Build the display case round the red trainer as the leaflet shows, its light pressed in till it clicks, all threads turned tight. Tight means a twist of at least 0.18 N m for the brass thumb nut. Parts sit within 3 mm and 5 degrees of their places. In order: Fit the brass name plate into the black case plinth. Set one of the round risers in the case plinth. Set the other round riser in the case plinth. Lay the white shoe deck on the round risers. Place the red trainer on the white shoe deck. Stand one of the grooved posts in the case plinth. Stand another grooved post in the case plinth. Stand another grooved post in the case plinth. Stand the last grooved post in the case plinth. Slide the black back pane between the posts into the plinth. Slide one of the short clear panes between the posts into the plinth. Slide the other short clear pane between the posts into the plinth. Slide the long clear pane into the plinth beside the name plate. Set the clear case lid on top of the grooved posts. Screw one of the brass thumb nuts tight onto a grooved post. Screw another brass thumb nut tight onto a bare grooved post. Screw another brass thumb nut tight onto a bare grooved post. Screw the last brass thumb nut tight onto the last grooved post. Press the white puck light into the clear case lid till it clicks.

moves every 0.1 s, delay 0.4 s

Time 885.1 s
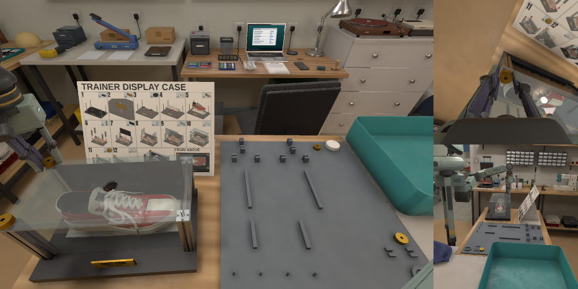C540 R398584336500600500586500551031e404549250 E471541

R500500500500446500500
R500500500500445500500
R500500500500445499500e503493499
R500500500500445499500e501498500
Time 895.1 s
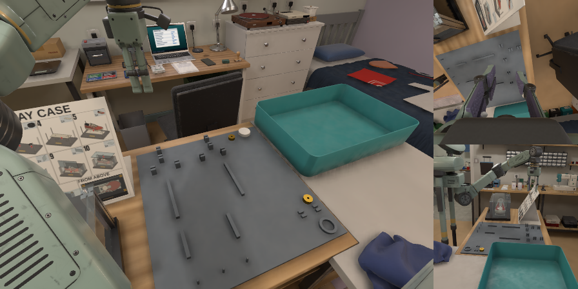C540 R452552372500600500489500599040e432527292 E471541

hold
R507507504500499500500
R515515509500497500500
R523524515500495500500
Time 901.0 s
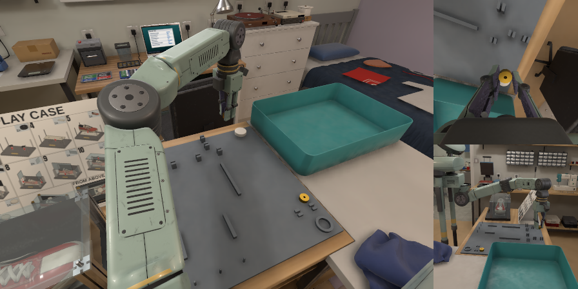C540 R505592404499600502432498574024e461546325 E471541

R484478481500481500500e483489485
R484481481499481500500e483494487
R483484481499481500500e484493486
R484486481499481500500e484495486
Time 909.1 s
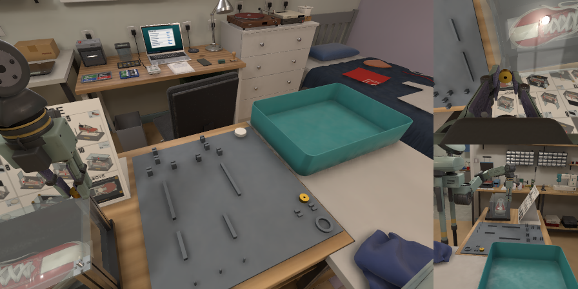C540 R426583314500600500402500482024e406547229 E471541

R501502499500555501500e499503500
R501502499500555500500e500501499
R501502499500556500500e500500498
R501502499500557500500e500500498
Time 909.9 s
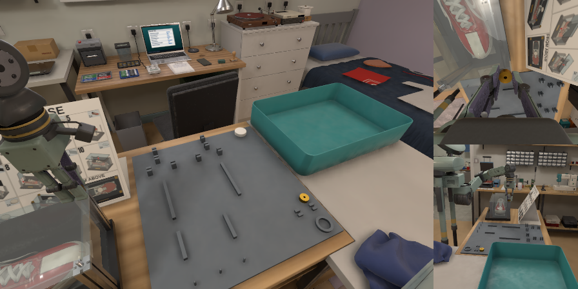C540 R426583314500600500485500599024e406548230 E471541

R500502498500555500500e497508501
R500502498500551500500e499503499
R500502498500534500500e502497497
hold
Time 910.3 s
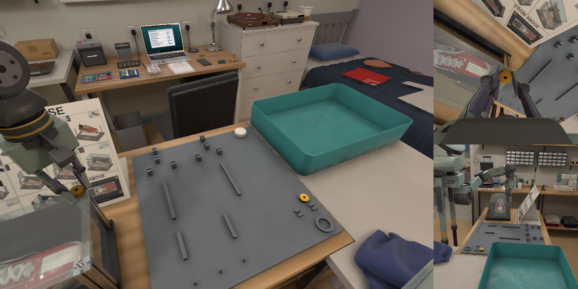C540 R426583314500600500562500579024e406547230 E471541

hold
hold
R500501499500499500511
R499501499500495500500
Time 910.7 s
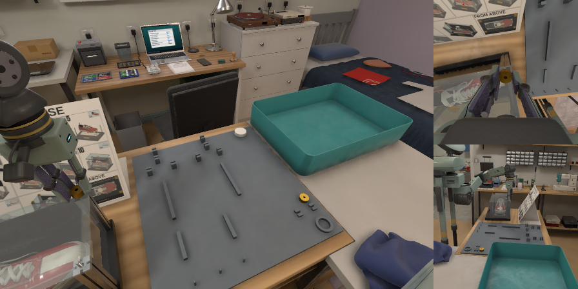C540 R426583314500600500598500521024e406547229 E471541

R499501499500477500500
R500500500499457500500
R501499500499448500500
R500500500500447500500e507486495
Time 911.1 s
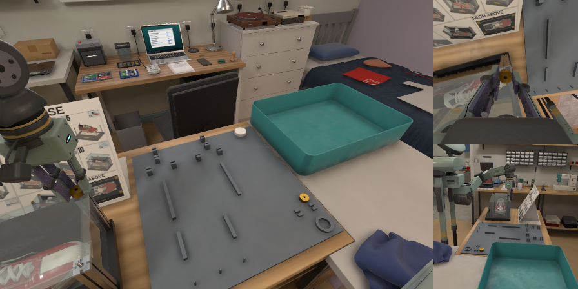C540 R426583314500600500598500521025e406547229 E471541

R500500500500445500500e502496497
R500500500500446499500e500500499
R500500500500445499500e500501499
R500500500500446500500e499502499
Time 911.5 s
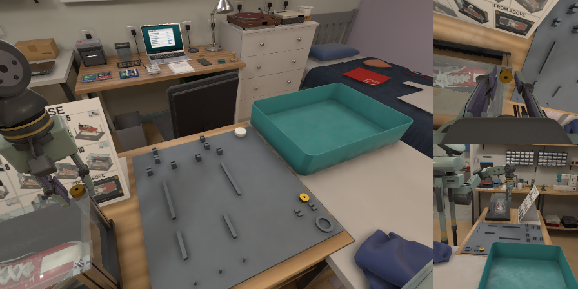C540 R426583314500600500574500567035e410540227 E471541

R500500500500446500500e501498499
R500500500500446500500e501498499
R500500500500445499500e499502500
R500500500500446499500e500500500
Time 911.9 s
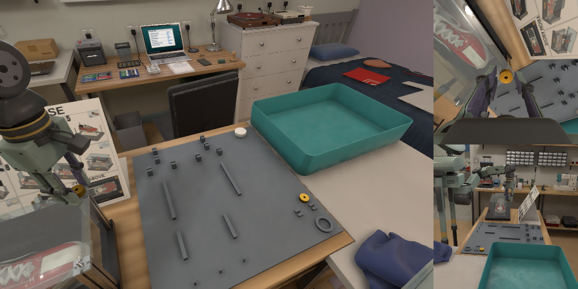C540 R426583314500600500493500600035e410539227 E471541

R500500500500446500500e500500500
R500500500500445500500e499503501
R500500500500446499500e501499500
R500500500500445499500e500499500
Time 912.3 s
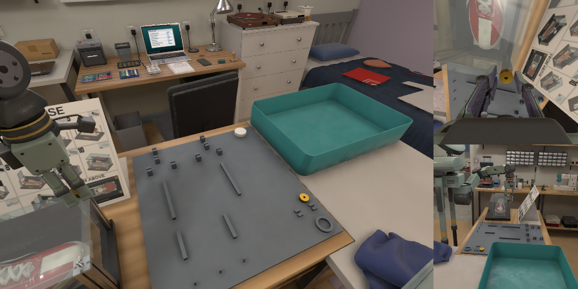C540 R426583314500600500424500565035e410539226 E471541

R500500500499445500500e498502501
R500501500499445500500e500500501
R500500500500445500500e500500500
R500499500500445500500e502497498
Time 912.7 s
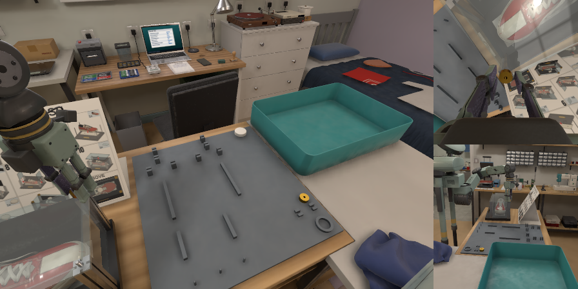C540 R426583314500600500400500501035e410539226 E471541

R500500500500446499500e501498499
R500501500500445499500e499503501
R500500500500446500500e500500500
R500500500499446500500e501498500
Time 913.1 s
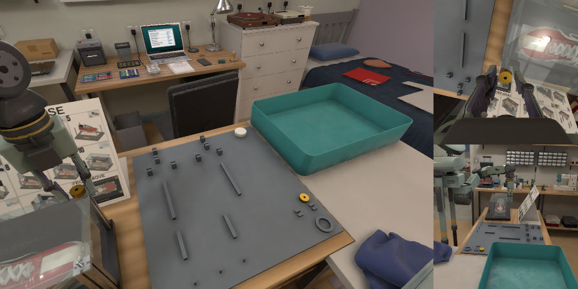C540 R426583314500600500430500428035e410539226 E471541

R500500500499446499500e498502501
R500500500500448499480e501499499
R500500500500466500500
R500500500500490500500
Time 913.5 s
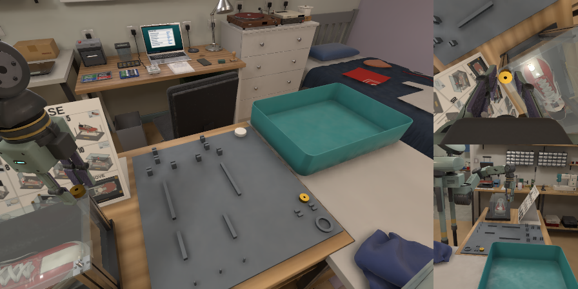C540 R426583314500600500503500400035e410539226 E471541

R500500500500519500500
R500500500500543500500
R500500500500554501500
R500500500501556501500
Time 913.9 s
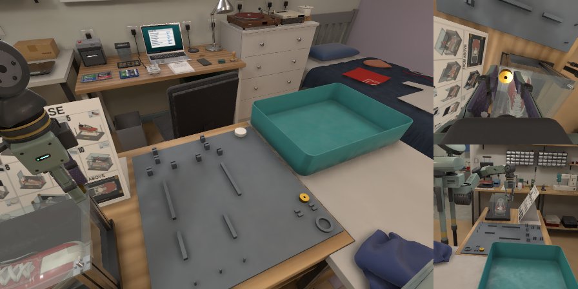C540 R426583314500600500565500424028e411538226 E471541

R500500500501555500500e494513505
R500500500500556500500e500500499
R500500500501556500500e501498499
R500500500501556500500e499503499
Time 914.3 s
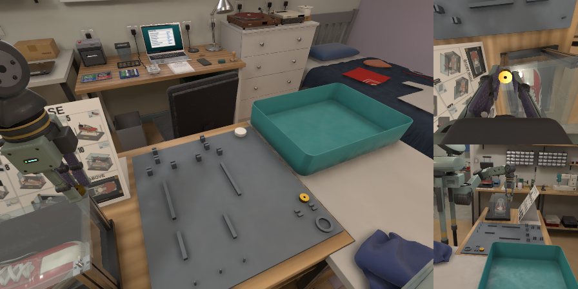C540 R426583314500600500521500402024e408544228 E471541

R500500500501555500500e500501500
R500500500500556500500e499503500
R500500499500556500500e500500499
R500500499500556500500e499502500
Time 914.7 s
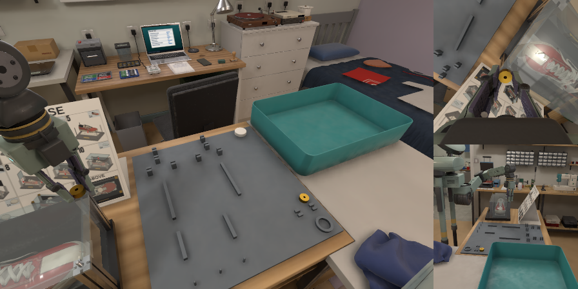C540 R426583314500600500436500423024e406547229 E471541

R501500499500556500500e499502499
R500500499500556500500e502496498
R500500499500555500500e501498498
R500500499500555501500e499502499
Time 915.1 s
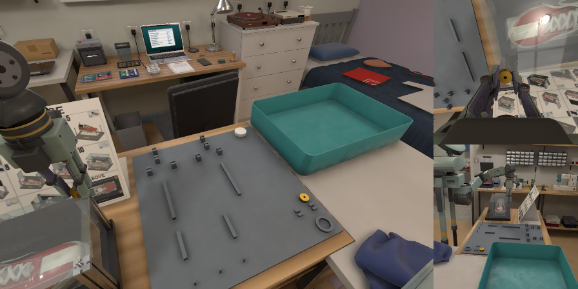C541 R426583314500600500400500494024e406548230 E471541

R500500499501556501500e500500499
R500500498501556501500e500501499
R500500498500556501500e501499498
R500500498500556501500e500501500
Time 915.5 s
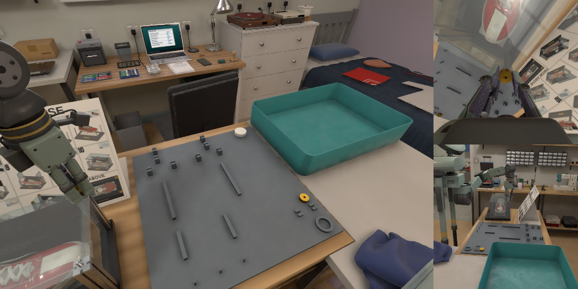C540 R426583314500600500420500560024e406547229 E471541

R499499499500556500500e500500499
R499499499500555500500e502495498
R499499499501555501500e501499498
R499499499501556501500e500501499
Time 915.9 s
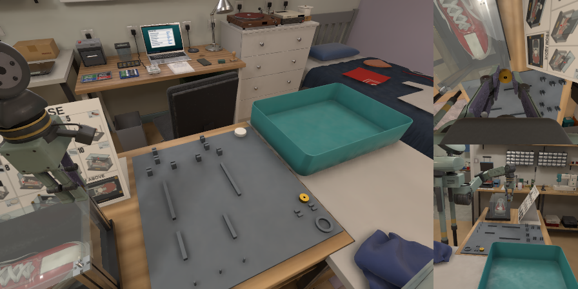C541 R426583314500600500489500599024e406548229 E471541

R499499499500556501500e497506501
R499499499500551501500e499502500
R499499499500533500500
hold
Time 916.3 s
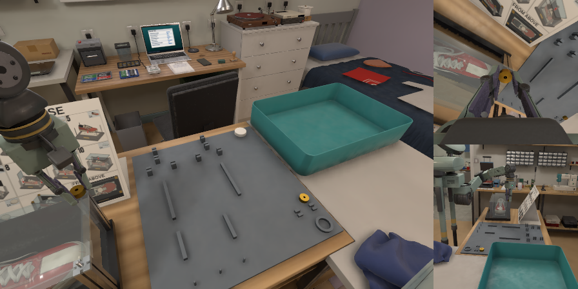C541 R426583314500600500573500569024e406548229 E471541

hold
hold
R499500499500499500511
R499500499500494500500e502495497
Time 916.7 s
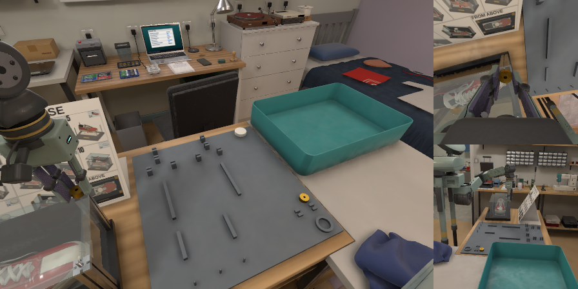C540 R426583314500600500598500518024e405549230 E471541

R499500500500475500500
R500500500500457500500
R500500500500447500500e514472490
R500500500500445500500e509483494
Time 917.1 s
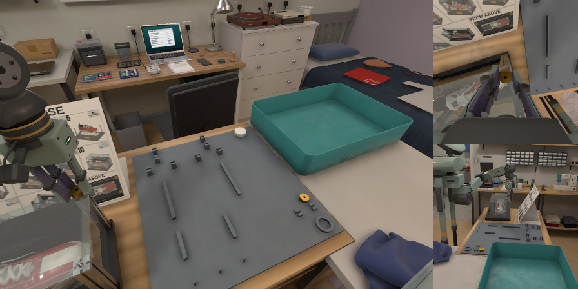C540 R426583314500600500599500517026e405549230 E471541

R500500500500446500500e504493498
R500500501500446499500e501498500
R500499500500446499500e501499500
R500500500500446500500e500500500
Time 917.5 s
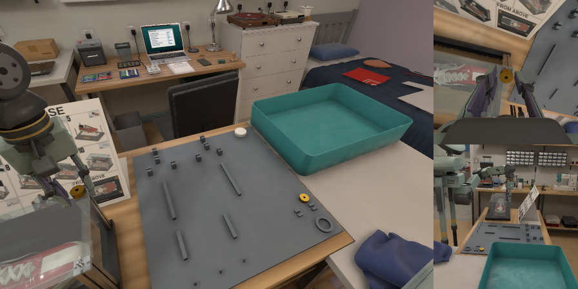C540 R425584314500600500562500578035e410540227 E471541

R500500500500446500500e500501500
R500500500500446499500e499502500
R500500500500446499500e500501500
R500500500500445500500e500500501
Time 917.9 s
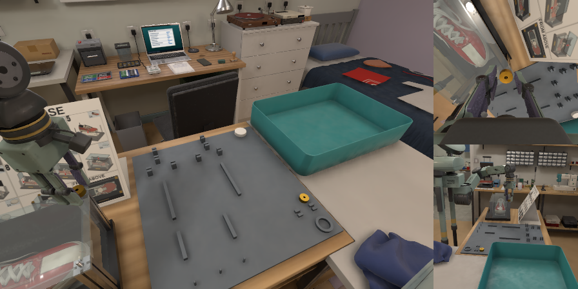C540 R426583314500600500497500600035e410539226 E471541

R500500500499446500500e499500501
R500500500500446499500e499501500
R500500500500446499500e500501500
R500500500500445500500e500501500
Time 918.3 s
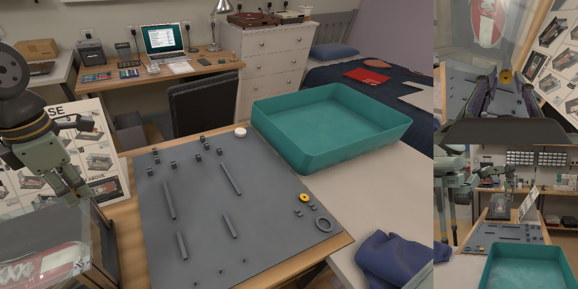C540 R426583314500600500420500560035e410539226 E471541

R500500500499445500500e502496500
R500500500500446500500e501498500
R500500500500445500500e499502500
R500500500500446499500e500500500
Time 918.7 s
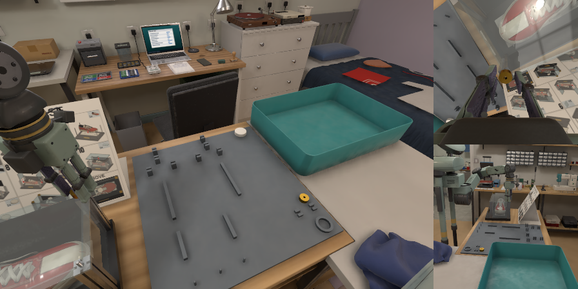C540 R426583314500600500401500485035e410540226 E471541

R500500500500446499500e500500500
R500500500500445500500e498503501
R500500500499446500500e500499500
R500500500499445499500e500499500
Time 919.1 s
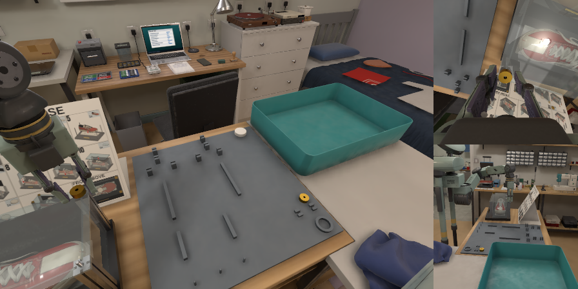C540 R426583314500600500434500425035e410539226 E471541

R500500500500446499500e502497499
R500500500500449500480e500500499
R500500500500466500500
R500500500500489500500
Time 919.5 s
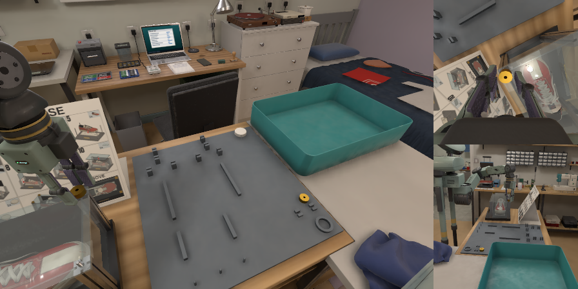C540 R426584314500600500508500400035e410539226 E471541

R500500499500519500500
R500500500500542500500e488524508
R500500500500553500500
R500500500500555501500e493514506
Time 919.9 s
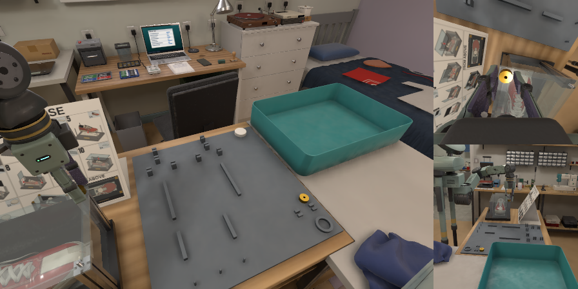C540 R426584314500600501562500422028e410539226 E471541

R500500499500556501500e497506502
R500500499501555500500e499502500
R500500499500556500500e500500499
R500500499500555500500e499502500
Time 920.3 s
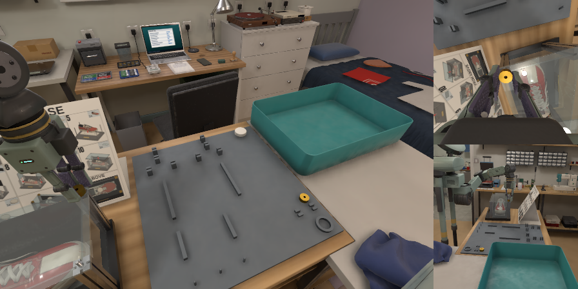C541 R426583314500600500497500400024e406547229 E471541

R500500499501555500500e500501499
R500500499501555500500e500502499
R500500499501554500500e500501499
R500500499500556501500e500500499
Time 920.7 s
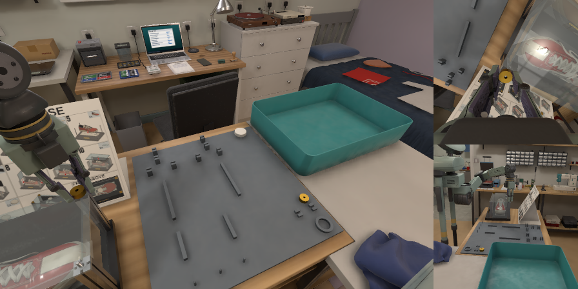C540 R426584314500600500433500426024e406547229 E471541

R500500499500556501500e499502500
R500500499500555501500e500500499
R499500499500554501500e502495497
R499500499500554501500e501498498
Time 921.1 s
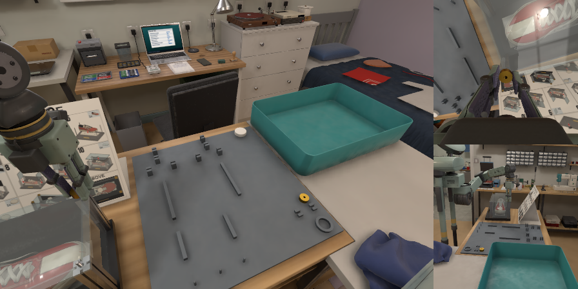C541 R426584314500600500400500507024e406548229 E471541

R499500499501556501500e502497498
R499500499501555501500e500501499
R499500499501555501500e500501499
R499499499501555501500e500500499
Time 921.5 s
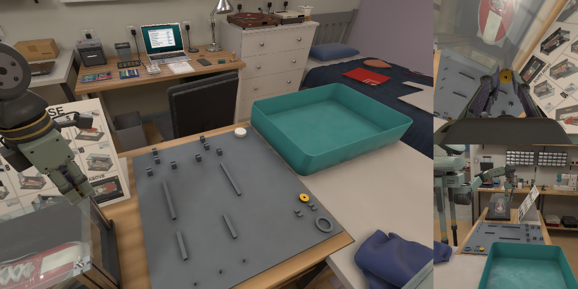C540 R426584314500600500436500577024e406548230 E471541

R499499499501554501500e499503499
R499499499501554501500e500501498
R499499499501556500500e500501499
R499499500501555500500e500500498
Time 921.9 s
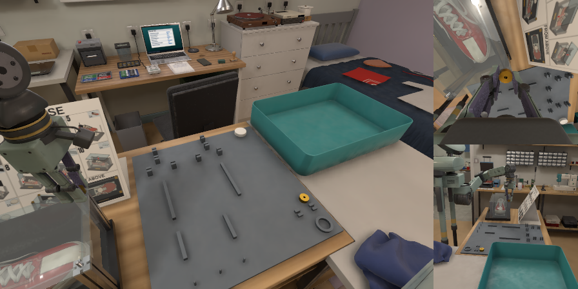C541 R426584314500600500512500599024e406548230 E471541

R499499500501554500500e501499498
R499499500501552500500e500501499
R499499500501533500500
R499499500501513500500
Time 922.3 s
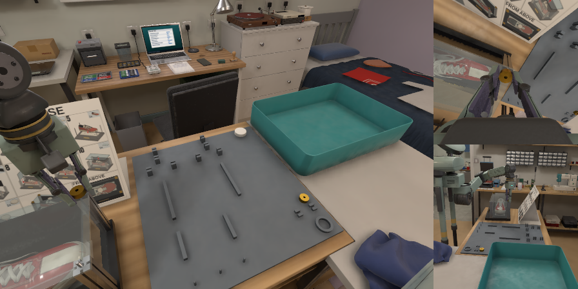C540 R426584314500600500579500561024e406548230 E471541

hold
hold
R500500500501498500511
R500500500501494500500
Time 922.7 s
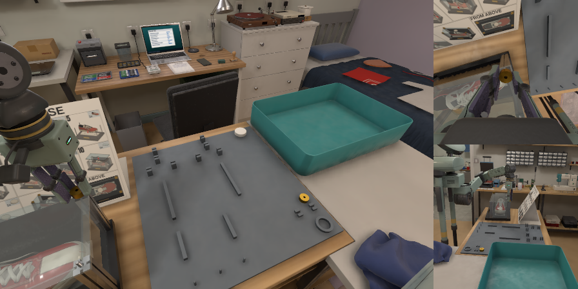C540 R426584314500600500599500515024e405549230 E471541

R500500500500476500500
R500500500500457500500e510478491
R500500500500447500500
R500500500500446499500e510482493
R500500500500444499500e505492497
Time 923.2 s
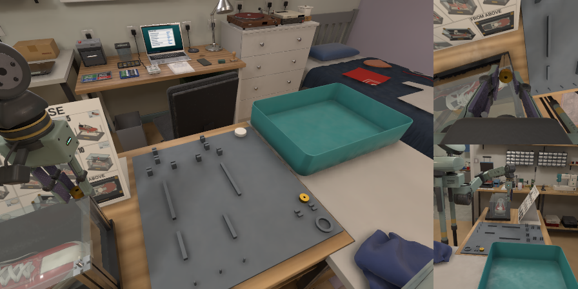C540 R426584314500600500598500519030e406549230 E471541

R500500500500445500500e500500499
R500500500500446500500e499501500
R500500500500445499500e502497499
R500500500500445499500e501499499
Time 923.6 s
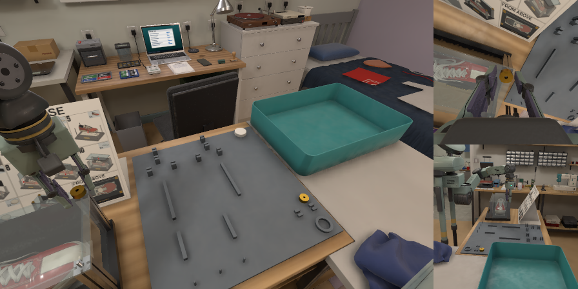C540 R426584314500600500564500577035e410540227 E471541

R500500500500446500500e498503501
R500500500500445500500e500500500
R500500500500446500500e500500500
R500500500500445499500e499503501
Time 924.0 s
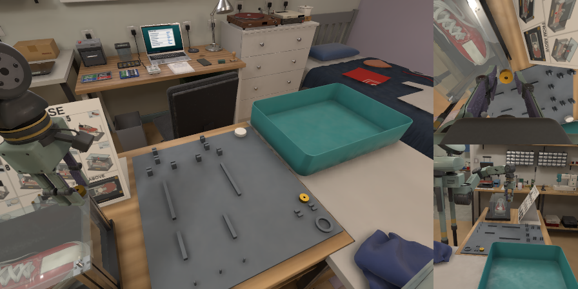C540 R426584314500600500479500598035e410539226 E471541

R500500500500445499500e500500500
R500500500499446500500e500499501
R500499500499445500500e502496500
R500500500500446500500e501499499
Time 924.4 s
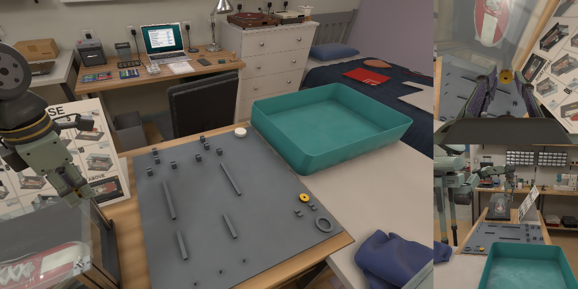C540 R426584314500600500421500561035e410539226 E471541

R500500500500445500500e498503500
R500500500500446499500e500500500
R500500500500446499500e501499499
R500500500500445500500e499503501
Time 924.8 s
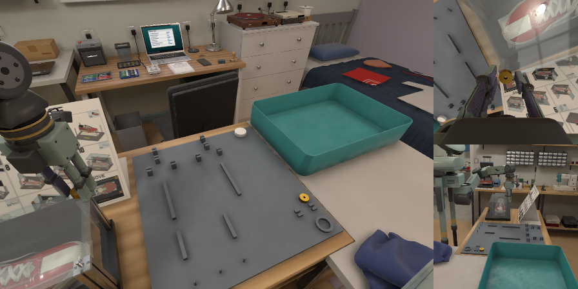C540 R426584314500600500401500486035e410539226 E471541

R500500500500446500500e500500500
R500500500500445500500e501498500
R500500500500446499500e500499500
R500500500500446499500e500500501
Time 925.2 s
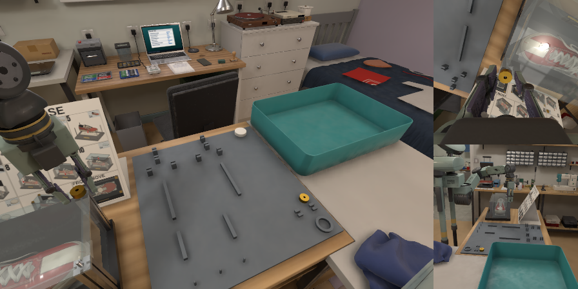C540 R426584314500600500442500419035e410539226 E471541

R500500500499449499480e499502501
R500500500499467500500
R500500500500490500500e498503501
R500500500500519500500
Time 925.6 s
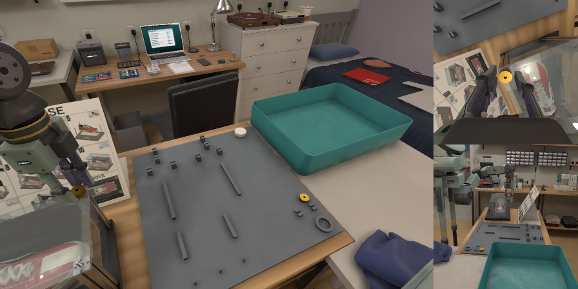C540 R426584314500600501517501401035e410539226 E471541

R500500500500542500500
R500500500501553501500
R500500500501554501500e494514504
R500500500500556500500e497507503
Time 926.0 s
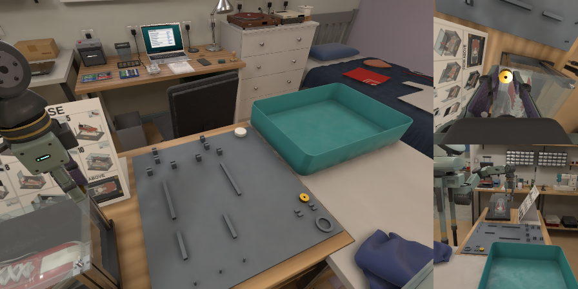C540 R426584314500600500559500419025e409541227 E471541

R500500500500556500500e499502500
R500500500500556500500e500500499
R500500500500554500500e501498499
R500500500501555500500e501498498
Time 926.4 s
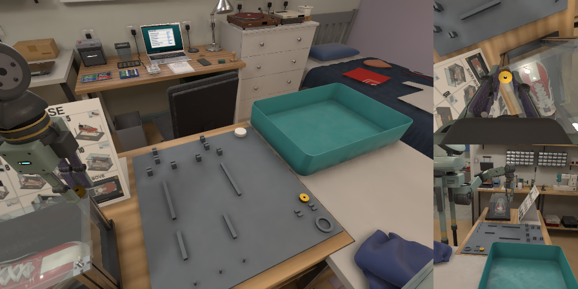C540 R426584314500600500497500400024e406547229 E471541

R500500500501555500500e501498498
R500500499500554500500e499502500
R500500499500555500500e500500500
R501500499500556501500e499502500
